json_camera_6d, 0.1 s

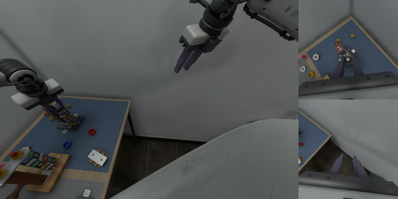R 138 -133 422, -16 37 92, 91 -32 28, 39. L -463 42 503, -31 46 83, 57 -61 55, 27. Base. Head -25 48. Camera 1359, 0 -67 -74
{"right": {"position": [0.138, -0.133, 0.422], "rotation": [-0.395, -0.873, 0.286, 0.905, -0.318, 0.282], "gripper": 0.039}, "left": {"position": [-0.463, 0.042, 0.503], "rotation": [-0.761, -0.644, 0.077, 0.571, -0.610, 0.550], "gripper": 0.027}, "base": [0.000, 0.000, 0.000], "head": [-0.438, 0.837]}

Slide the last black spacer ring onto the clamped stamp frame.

{"right": {"position": [0.138, -0.133, 0.422], "rotation": [-0.395, -0.873, 0.286, 0.905, -0.318, 0.282], "gripper": 0.039}, "left": {"position": [-0.463, 0.042, 0.503], "rotation": [-0.761, -0.644, 0.078, 0.571, -0.609, 0.550], "gripper": 0.056}, "base": [0.000, 0.000, 0.000], "head": [-0.437, 0.837]}
